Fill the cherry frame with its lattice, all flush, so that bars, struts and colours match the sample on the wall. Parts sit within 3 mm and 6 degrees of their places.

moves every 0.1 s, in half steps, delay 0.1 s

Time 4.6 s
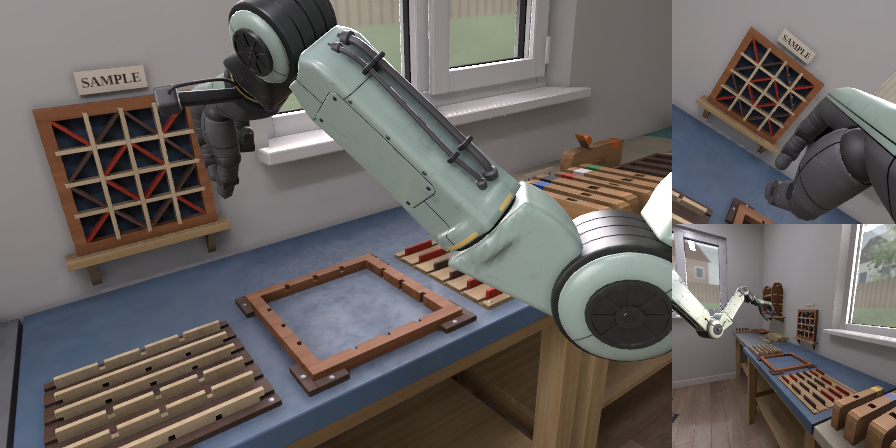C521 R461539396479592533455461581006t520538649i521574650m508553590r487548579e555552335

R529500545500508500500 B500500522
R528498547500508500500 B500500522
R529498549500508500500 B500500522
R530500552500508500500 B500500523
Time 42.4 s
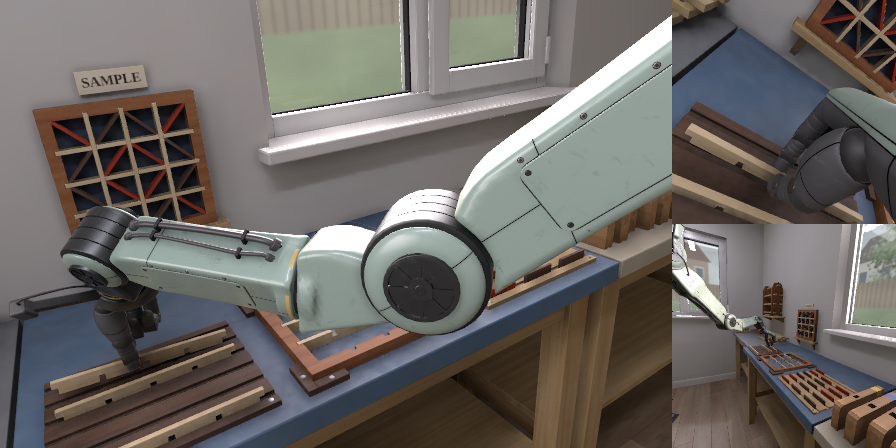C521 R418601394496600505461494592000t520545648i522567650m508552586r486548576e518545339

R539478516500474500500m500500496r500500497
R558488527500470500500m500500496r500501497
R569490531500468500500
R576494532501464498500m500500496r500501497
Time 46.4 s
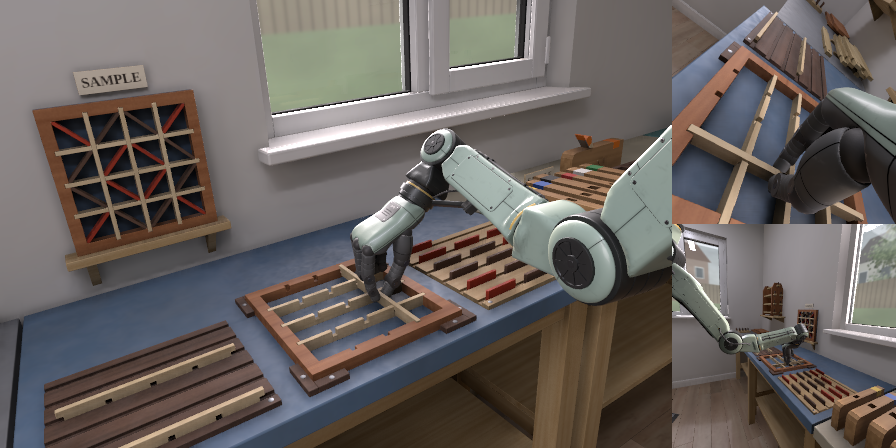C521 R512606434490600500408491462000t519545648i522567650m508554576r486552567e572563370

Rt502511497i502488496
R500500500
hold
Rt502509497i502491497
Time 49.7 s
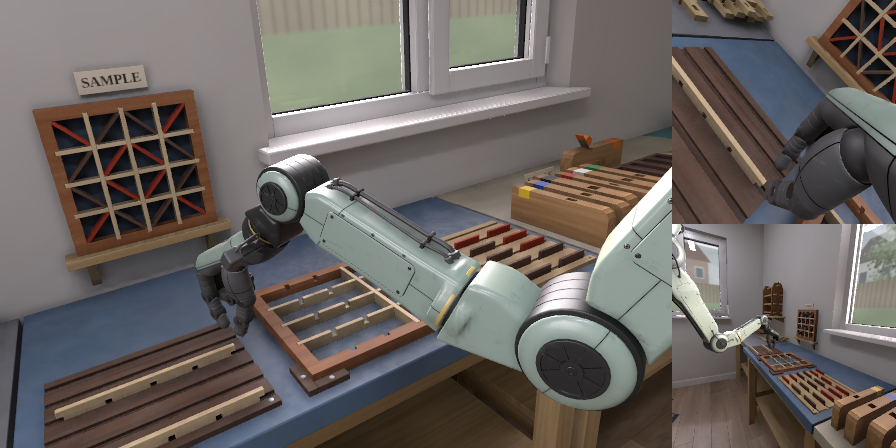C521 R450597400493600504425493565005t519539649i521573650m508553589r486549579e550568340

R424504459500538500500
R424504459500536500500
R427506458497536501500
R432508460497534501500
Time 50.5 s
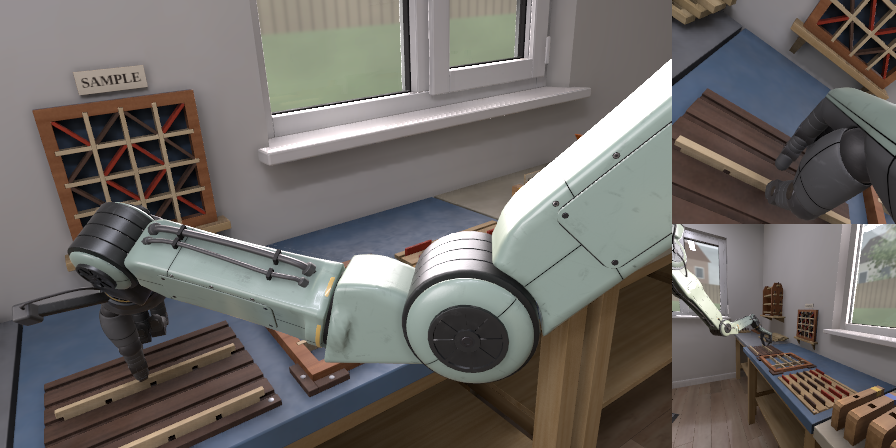C521 R423600386496600505460494591005t519539649i521573650m508553589r486549579e525554334

hold
hold
hold
R500514500
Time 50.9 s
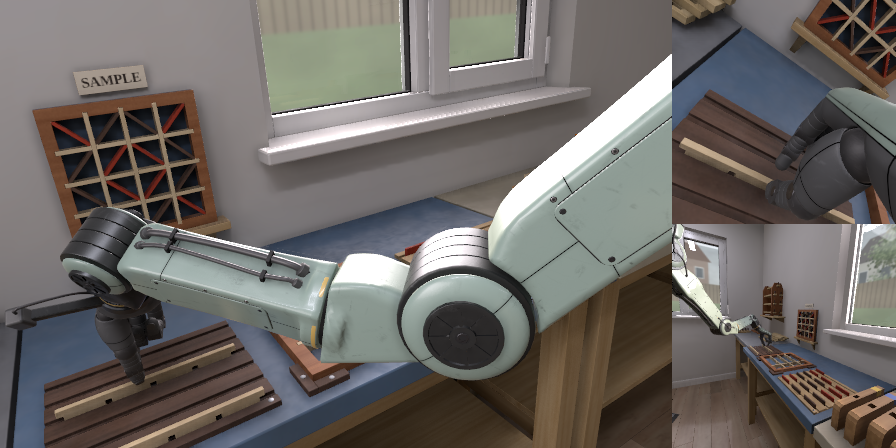C521 R423600386496600505461494592005t519539649i521573650m508553589r486549579e524553334

R500526500t500502500i500498500
R500526500t500505500i500495500
R500520500i501495500
R500510500t500505500i501494500
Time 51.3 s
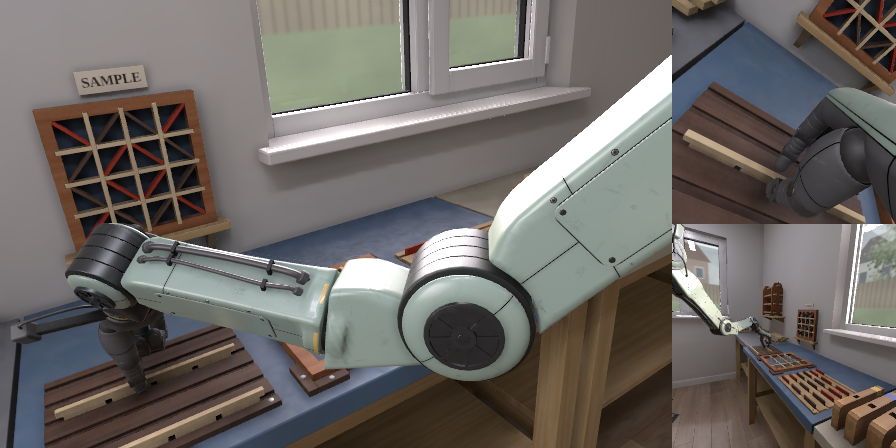C521 R423606386496600505461494592000t519542649i521570650m508553589r486549579e524553334

Rt500504500i501494500
Rt501500500i500497500
R500500500t501505498i501495498m500500499
R500492500t501510497i501491496m500500496r500500497
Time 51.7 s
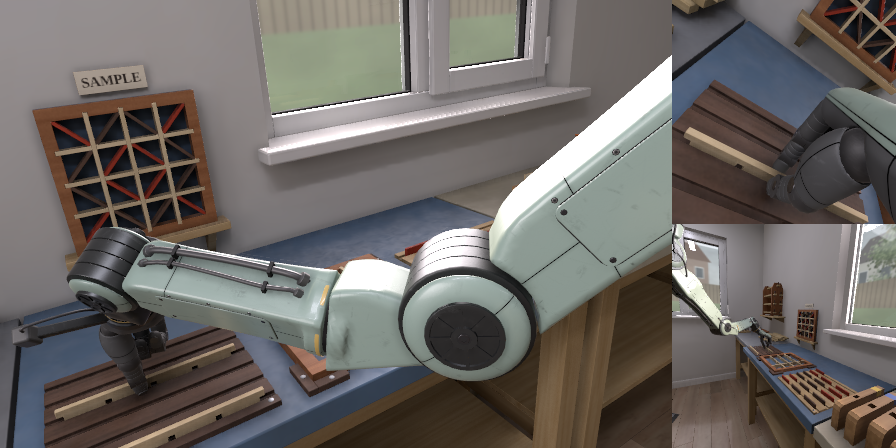C521 R423606386496600505461494592000t519543649i522567651m508553589r486549579e524553334

R500480500t501514495i502488495
R500464500m500500496r500500496
R502454501500498500500i502488496m500500496r500500497
R514464508500488500500m500500496r500500497
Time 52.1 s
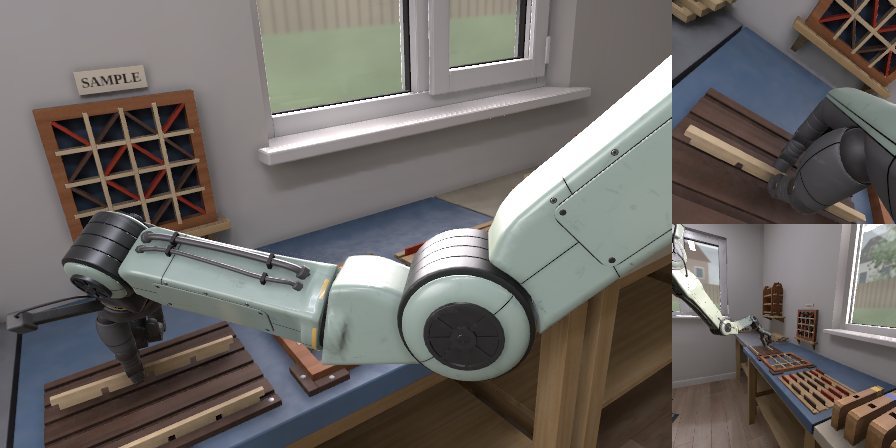C521 R423600386496600505460494592000t519545648i522566650m508553585r486549576e524553334

R532478518500476500500m500500496r500500497
R549486527500468500500m500500496r500501497
R560488534500464500500
R565494536502464501500m500500497r500501497
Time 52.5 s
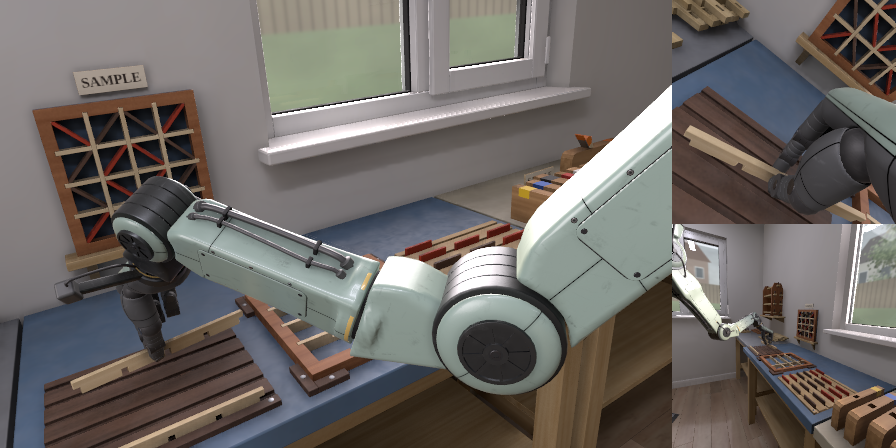C521 R433595391495600504440494580000t519545648i522567650m508553579r486549571e535561337

R565496536502464501500
R564498534501462498500m500501497r500501497
R563498535501462498500
R565500536500464500500
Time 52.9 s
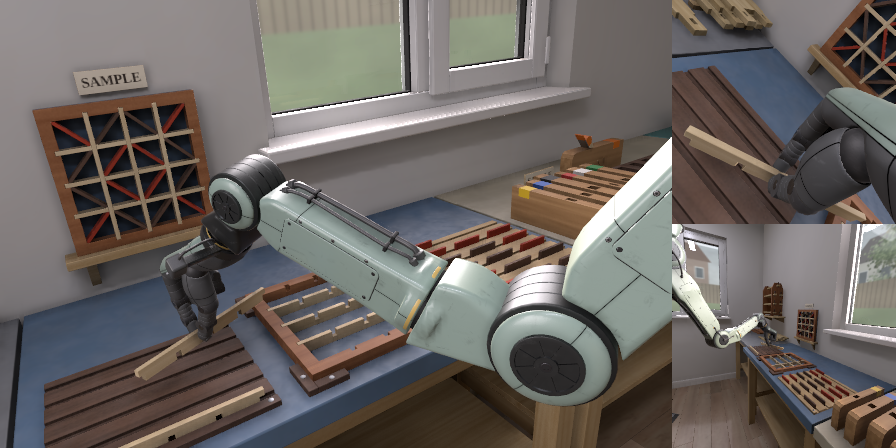C521 R445594398494600504422493562000t519545648i522567650m508554576r486550569e545566340

R565500536500464500500t502511497r500501499
R563500535501464498500
R563502535501462498500
R563504535501462498500
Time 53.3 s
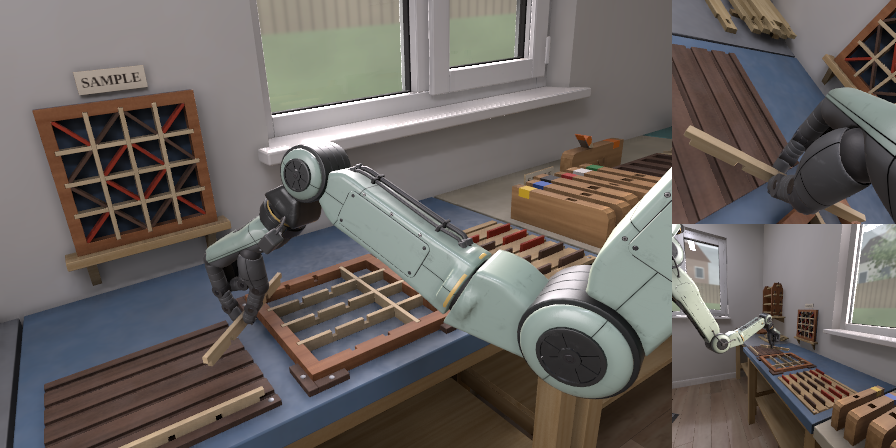C521 R461594406493600503406492534000t519545648i522566650m508554576r486551567e556569346

R565504536500464500500
R565504536500464500500
R563504535501464498500
R563504535499462497500
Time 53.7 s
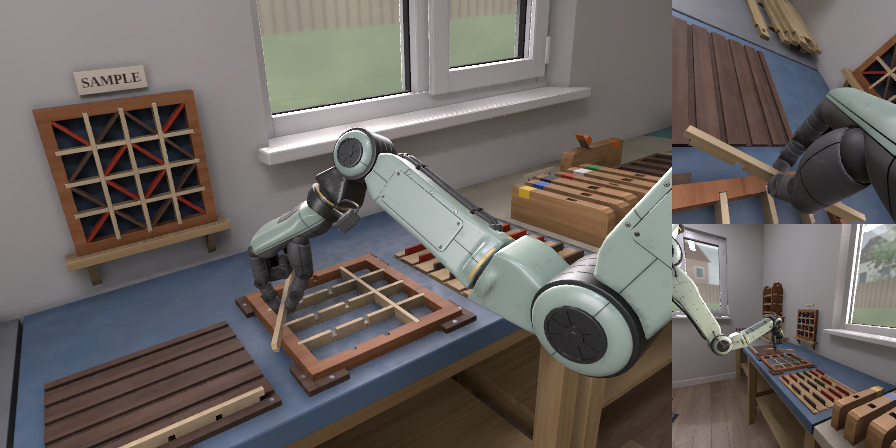C521 R474595413492600502401492510000t519545648i522566650m508554576r486551567e561569351

R563506535501462498500
R563508535501464498500
R563510535501464498500
R560510534501466498500
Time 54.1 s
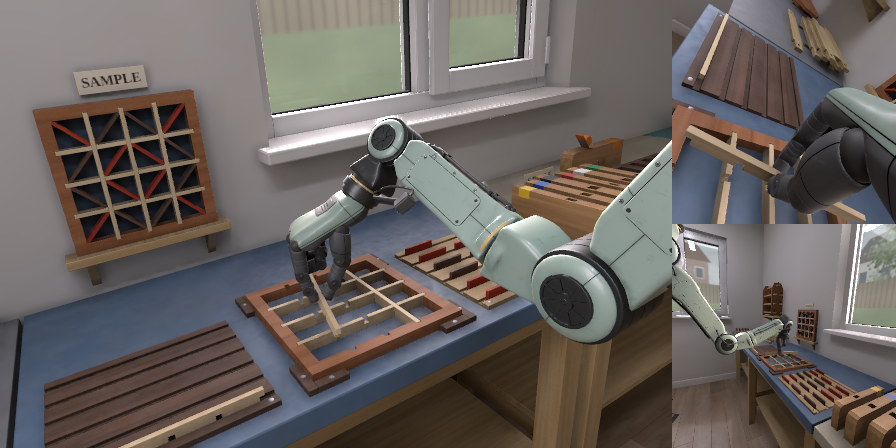C521 R488596421492600501402492482000t519545648i522566650m508554576r486551567e564567359

R551512528501470498500
R535512519499480497500
R519512510499490497500
R509508504
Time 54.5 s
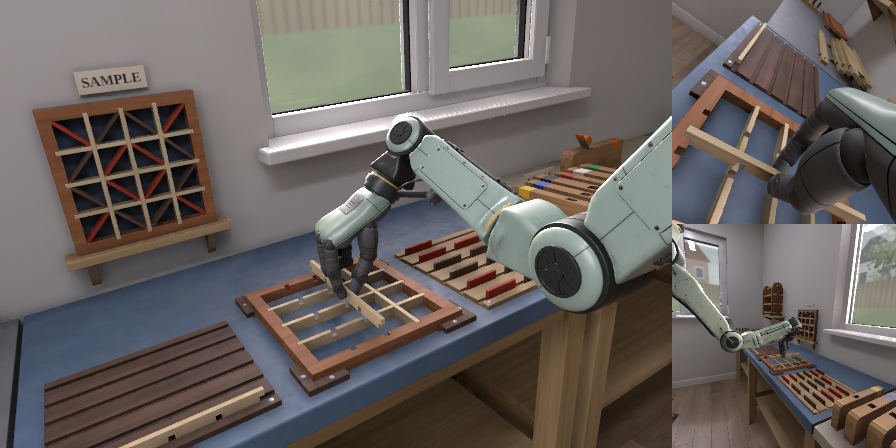C521 R498599426492600499407493463000t519545648i522566650m508554576r486551567e566563367

hold
hold
hold
hold
R497506501504498502500
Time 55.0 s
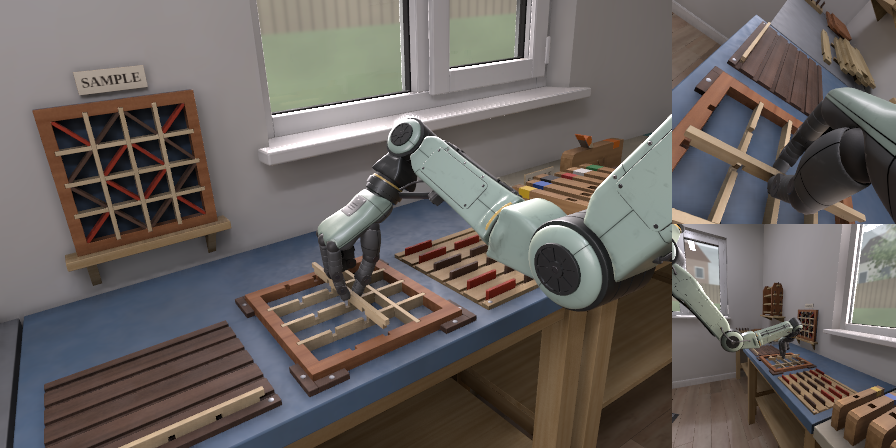C521 R499600426493600499408493462000t519545648i522566650m508554576r486551567e566562368

R497512501
R500516500501500503500
R501516498
R501514498
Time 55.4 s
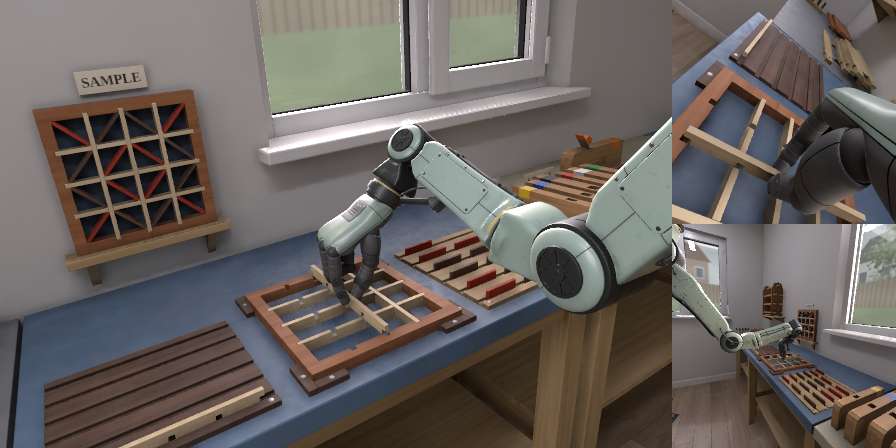C521 R499602427492600501408493462000t519545648i522566650m508554576r486551567e566563367

R501510498502500501500
R501506498
R501504498
R501506498498500499500
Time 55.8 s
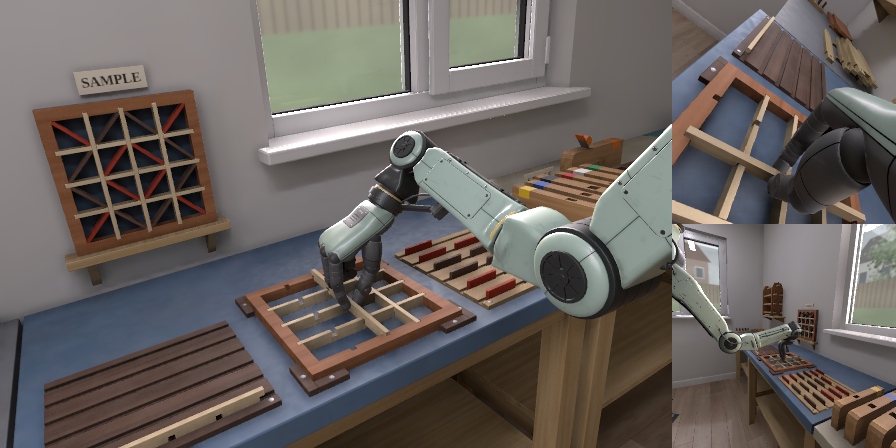C521 R499604426491600502408492462000t519545648i522566650m508554576r486551567e567564366

R500508500496500498500
R499508502497500497500
R499510502497500497500
hold
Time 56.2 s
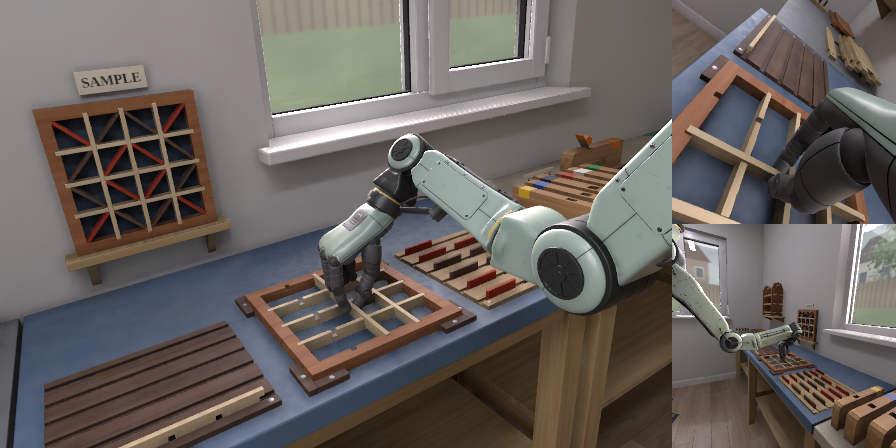C521 R499606426493600499408493462000t519545648i522566650m508554576r486551567e567563367

hold
hold
R500500500t501506498i501494498
R500502500t500499500i500499500
Ri500501500
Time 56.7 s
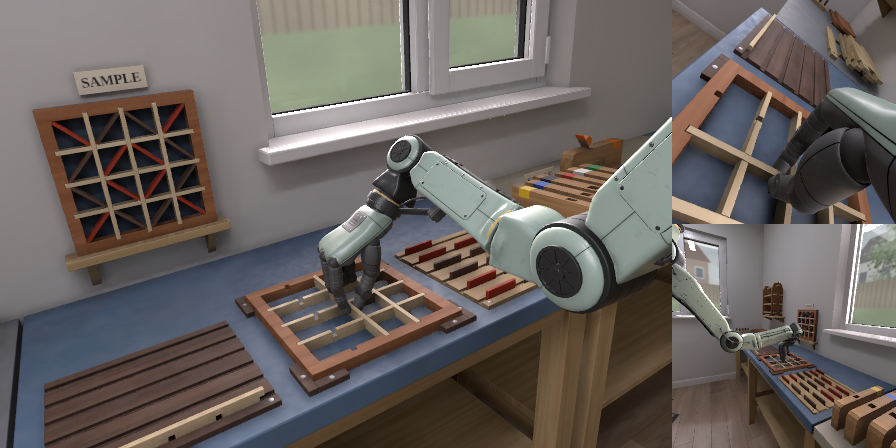C521 R499607426493600499408493462000t519544648i522566650m508554576r486551567e566563367

hold
Rt500499500i500501500
Ri500501500
Rt500495500i499505500m500500501r500500501
Ri499507499m500500502r500498506
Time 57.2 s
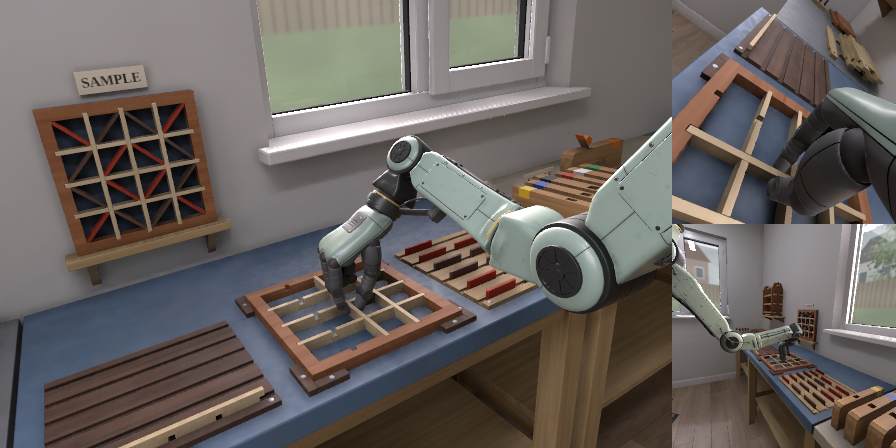C521 R499607426493600499408493462000t519542649i522568651m508554576r486551567e566563367

R500494500i499505500m500498508r500497508
R500484500t501500500m500499505r500497508
R500474500m500499508r500499506
R497470497499502502500m500500506r500500504
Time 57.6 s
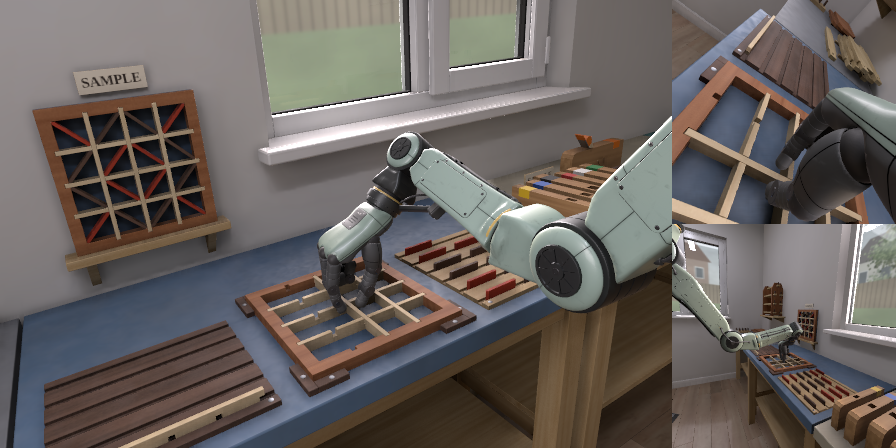C521 R499605426493600499408493462006t519538649i521575650m508553582r486548576e566563367

R487472486497512501500m500500506
R475480472498524499500
R463486458500532500500m500500502r500500501
R453488447500536500500
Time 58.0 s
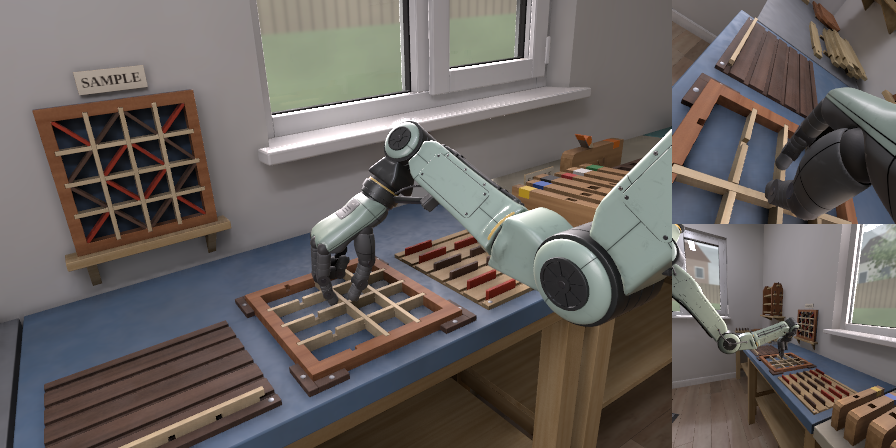C521 R495599422493600499404493474005t520539649i521574650m508552588r486548579e566565364

R449490441498536499500
R449492441498536499500
R450494444499538502500
R450496444499538502500
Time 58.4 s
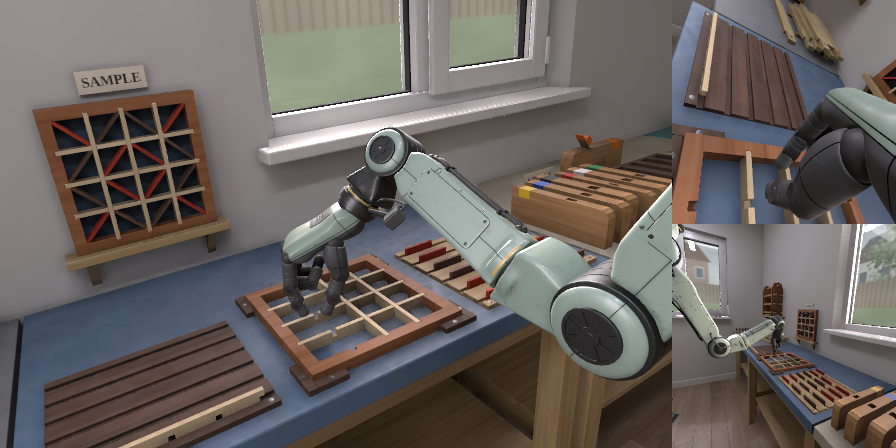C521 R483597410493600500400493502005t520539649i521574650m508552589r486548580e566571351

R451496442500536500500
R449496441500536500500
R448498443499536502500
R448500443499536502500
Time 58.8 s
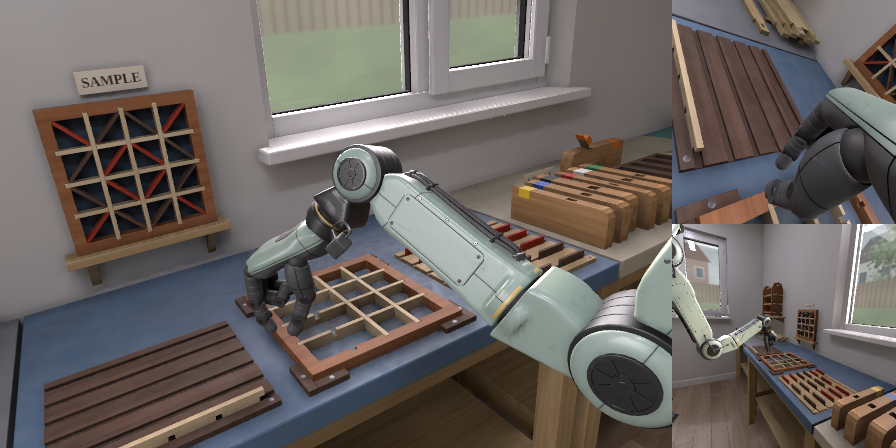C521 R472596397494600502405493531005t520539649i521574650m508552589r486548580e565574340

R450500444500538500500
R450500444498538499500
R448500443498536499500
R449502441500536500500
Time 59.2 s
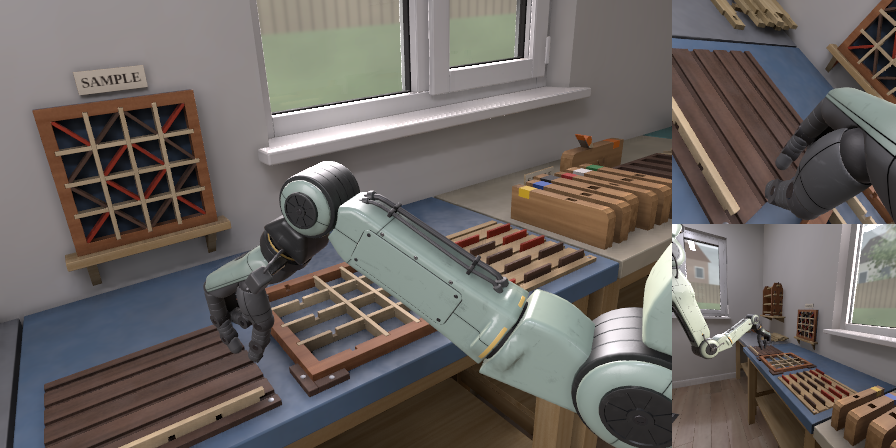C521 R459597383495600502420494560005t520539649i521574650m508552589r486548580e560574331

R448502443499536502500
R448502443499538502500
R449504441498538499500
R450506444498536499500
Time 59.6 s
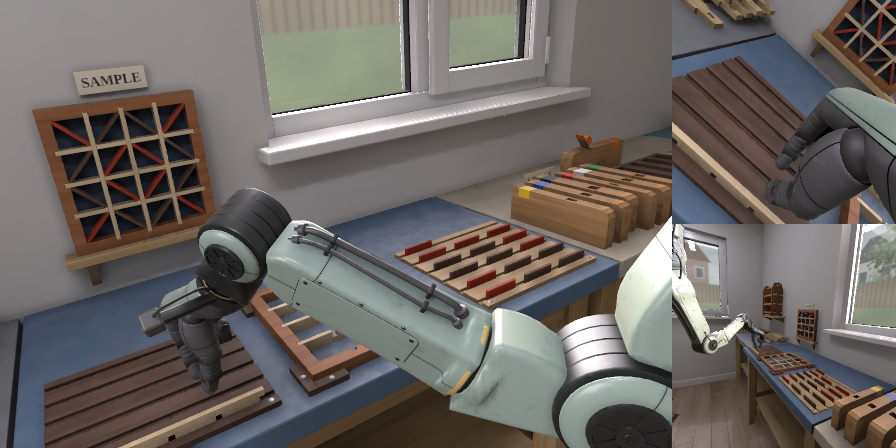C521 R449597372495600504437494578005t520539649i521574650m508552589r486548580e553573327

R452508449500534500500
R460510455500530500500
R473512467500520500500
R484510482500510500500
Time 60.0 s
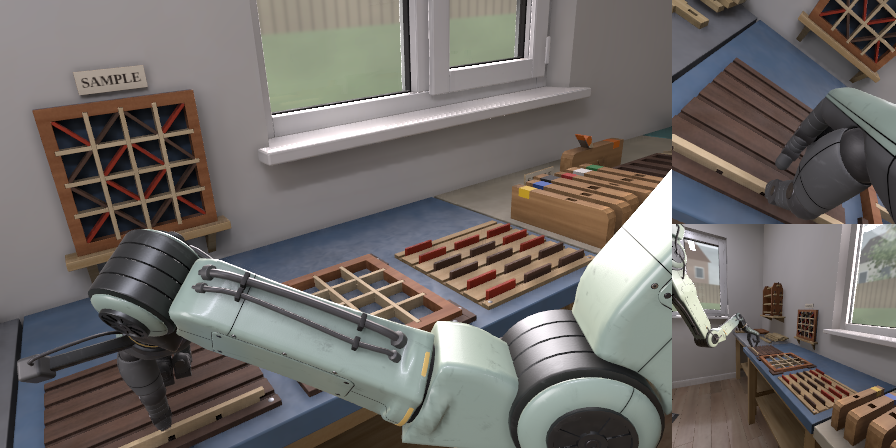C521 R439599361496600504458495591005t520539649i521574650m508552589r486548580e541567322

R492506492
hold
hold
hold
R500514500
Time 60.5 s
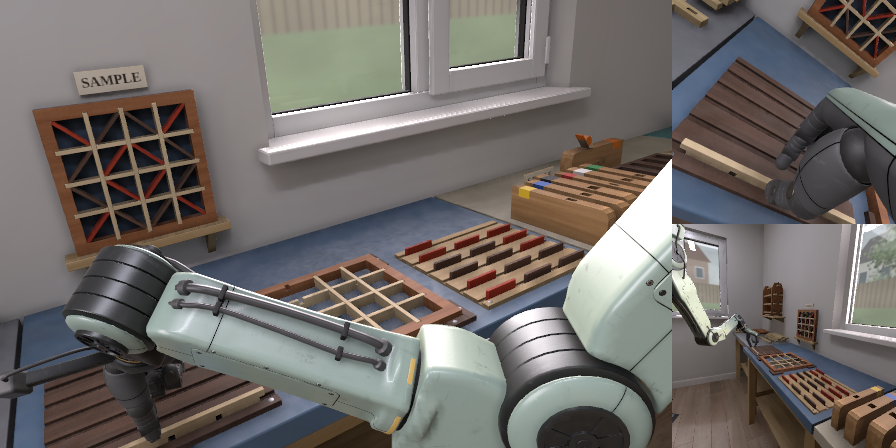C521 R438600360496600504461495592005t520539649i521574650m508552589r486548580e539566321

R500526500t500501500i501497500
R502526501t500504500i501494500
R500520500502500501500i501494500
Rt500504500i501494500
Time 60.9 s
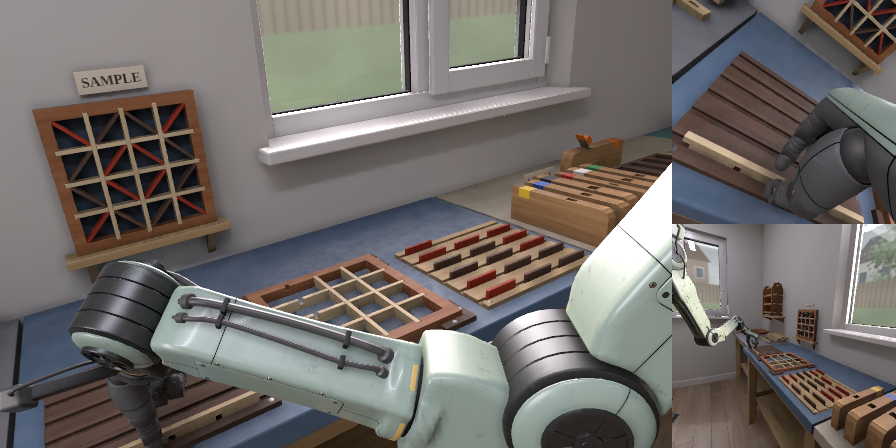C521 R438605360496600504461495592002t520540649i522572651m508552589r486548580e540566321

R501504498t500504500i501494500
Rt499502500i500495500
R500500500t500504499i500494498r500500499
R500492500t500508497i501490496m500500497r500500497
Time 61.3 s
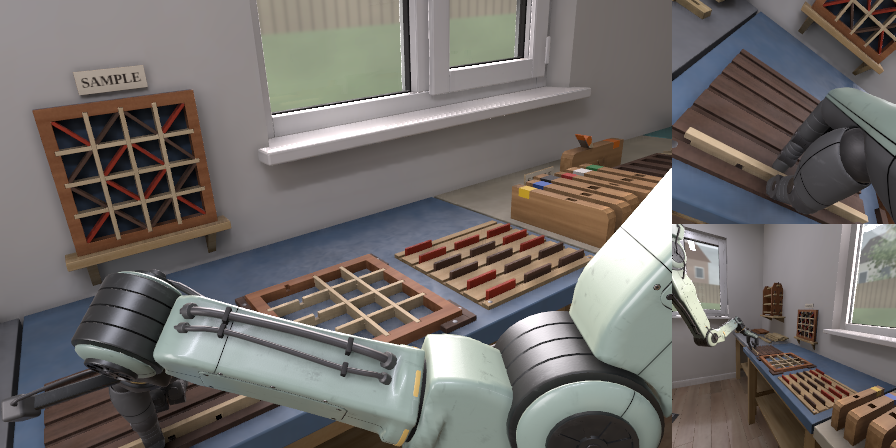C521 R438606360496600505461494592000t520543649i522567652m508552589r486548580e540567321

R500480500t501513495i502487494m500500496r500500496
R500464500i502488495
R503456503500498500500t501513496i502486495m500500496r500500497
R510462513500488500500t502512497m500500496r500500497
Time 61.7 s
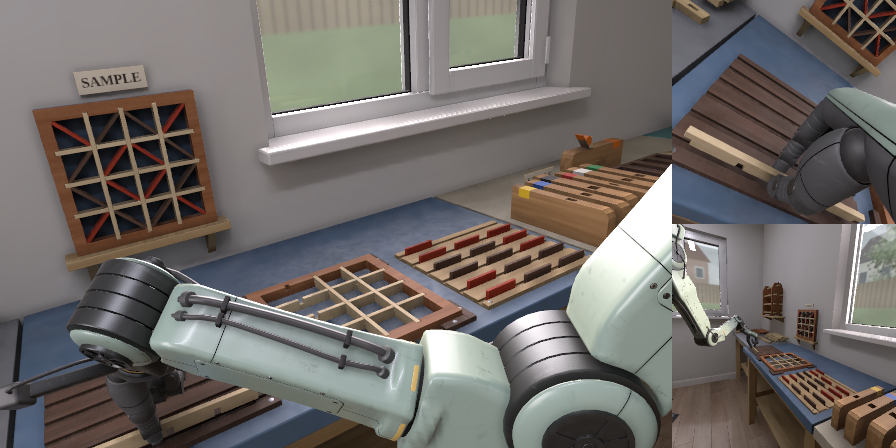C521 R438601360496600505461494592000t519544648i522566650m508552586r486548576e539566321

R520476526500476500500m500500496r500500497
R529486538500468500500t502513496m500500496r500501497
R539490547500464500500m500500496r500501497
R542494550500462500500
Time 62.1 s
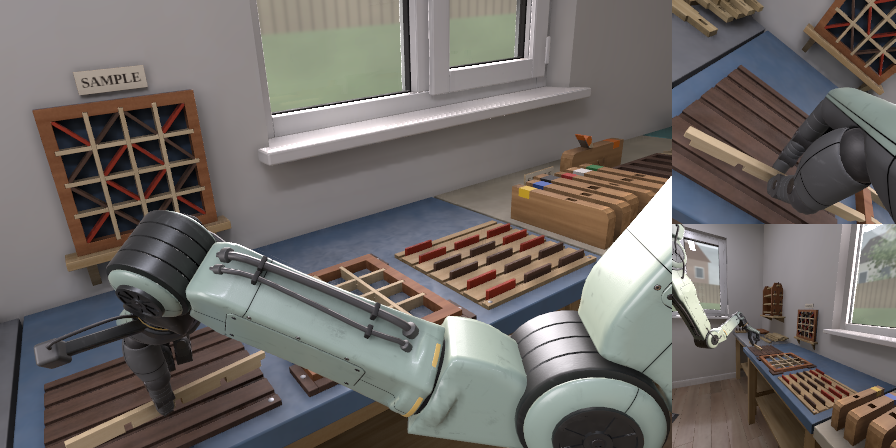C521 R443595366495600504443494582000t519544648i522566650m508552580r486549572e547570325

R542496550502462501500m500501497r500501497
R539496551502464501500
R539498551500464500500
R542500550501464498500m500501499r500502499
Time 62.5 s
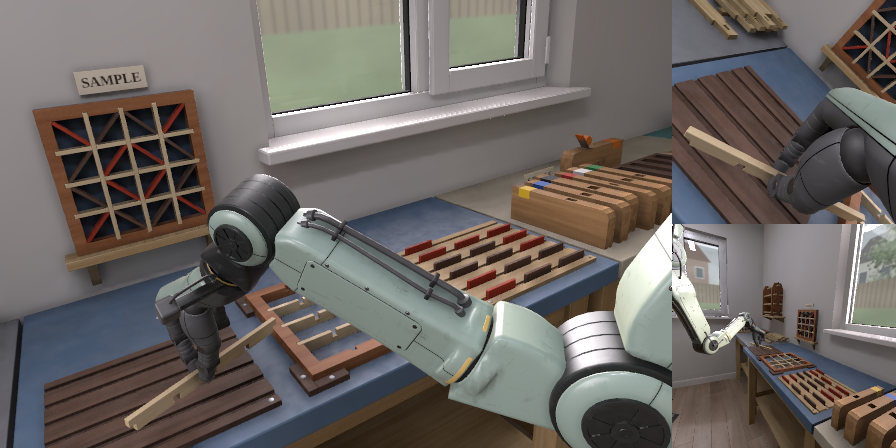C521 R451594376494600504424493565000t519544648i522566651m508553577r486550569e554573329

R542498550502464501500
R541500552502464501500
R540502549501464498500
R540502549501462498500
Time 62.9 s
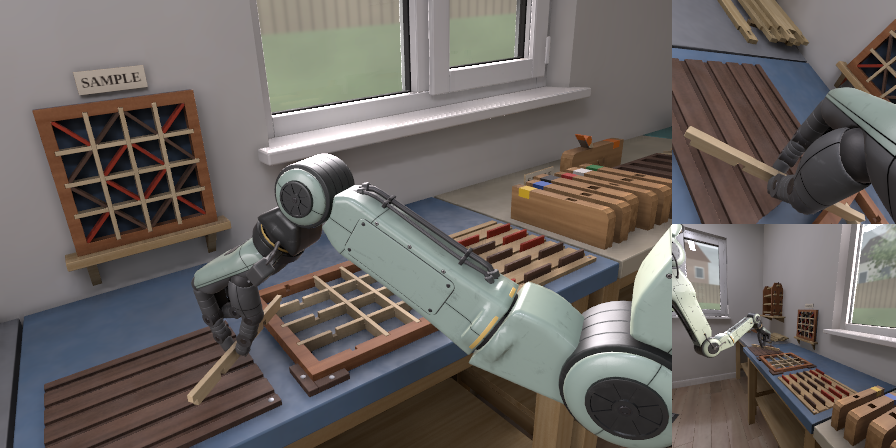C521 R460594387493600503409492541000t519544648i522566651m508554576r486552568e560574335

R539502551500462500500
R541504552500464500500
R541504552501464498500
R540504549501464498500
